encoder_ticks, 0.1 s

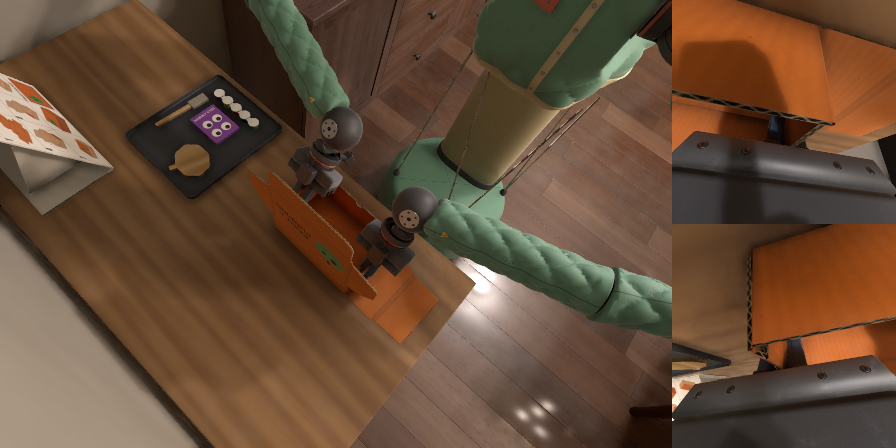R joints 77 49 -98 119 37 -72 84, 752 -176 34, 58 -2 -82, 4 100 0, 10. L joints 74 35 -94 111 45 -76 81, 766 47 18, 47 -2 -88, 3 100 0, 3. Torso joints 622. Base. Camera 1078 120 866, -38 -21 -90, -67 74 11
2919,2601,934,3397,2469,1231,3004,10,2892,2448,977,3306,2555,1182,2965,3,622,0,0,2048

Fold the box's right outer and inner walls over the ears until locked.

2918,2599,933,3394,2473,1232,3003,9,2884,2446,971,3302,2541,1189,2968,0,621,0,0,2048
